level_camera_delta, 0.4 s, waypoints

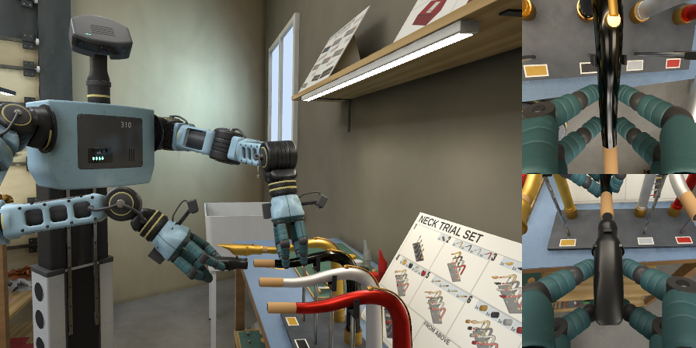R -92 250 778, 79 61 7, 9 -1 -100, 18, tips 19 -18 129, 19 17 130, -19 5 125, -19 -4 125. L 69 234 797, 15 96 -23, 8 -24 -97, 12, tips 19 13 130, 19 -15 131, -19 -13 130, -19 13 130. Base. Camera 427, 0 7 100, 100 -1 0

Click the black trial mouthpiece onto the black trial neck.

R511499499500498500485t500531484i500453459m500468474r500530474 L499500500500500500488t500470481i500544465m500542466r500457466 B500500500
